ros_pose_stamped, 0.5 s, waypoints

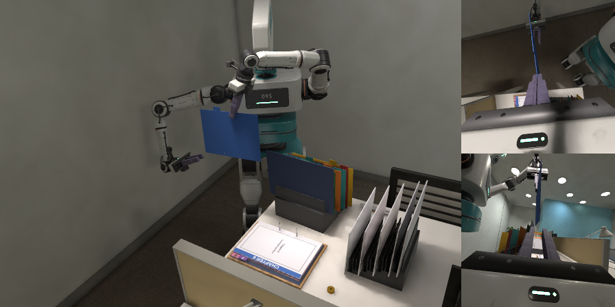R 295 -334 974, 43 79 43, 88 -48 0, 20. L 376 -136 1226, -7 -36 -93, -88 46 -11, 0. Base. Camera 1846 84 1891, -86 -14 -50, -11 99 -11
right_pose: {position: {x: 0.2955, y: -0.3340, z: 0.9739}, orientation: {x: -0.461, y: -0.273, z: -0.726, w: 0.430}}
right_gripper: {position: 0.0203}
left_pose: {position: {x: 0.3762, y: -0.1365, z: 1.2257}, orientation: {x: 0.503, y: -0.844, z: 0.139, w: 0.125}}
left_gripper: {position: 0.0005}
base: {forward: 0.0000, left: 0.0000, turn_left: 0.000}

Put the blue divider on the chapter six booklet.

right_pose: {position: {x: 0.2956, y: -0.3344, z: 0.9738}, orientation: {x: -0.461, y: -0.273, z: -0.726, w: 0.431}}
left_pose: {position: {x: 0.3911, y: -0.1547, z: 1.1348}, orientation: {x: 0.501, y: -0.840, z: 0.106, w: 0.179}}
left_gripper: {position: 0.0000}
base: {forward: 0.0001, left: -0.0001, turn_left: 0.000}
